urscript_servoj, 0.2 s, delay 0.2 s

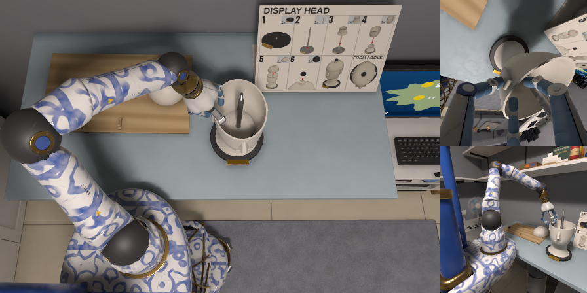R joints 132 -30 98 118 17 46 44, 426 -193 225, 2 -37 -93, 10 -92 37, 40, tips 0 -28 147, 24 14 147, -24 14 147. Torso joints 573. Base. Camera -27 -206 1213, 33 0 -94, 1 -100 0
servoj([2.3095, -0.5270, 1.7122, 2.0546, 0.3036, 0.7987, 0.7634])
rq_move(183)
set_thumb([0.000, -0.028, 0.147])
set_index([0.024, 0.014, 0.147])
set_middle([-0.024, 0.014, 0.147])
set_torso([0.573])
set_base([0.000, 0.000, 0.0000])

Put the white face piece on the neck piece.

servoj([2.3350, -0.5433, 1.7544, 2.0871, 0.3308, 0.7448, 0.7536])
rq_move(197)
set_thumb([0.000, -0.025, 0.147])
set_index([0.021, 0.012, 0.147])
set_middle([-0.022, 0.012, 0.147])
set_base([0.000, 0.000, -0.0001])
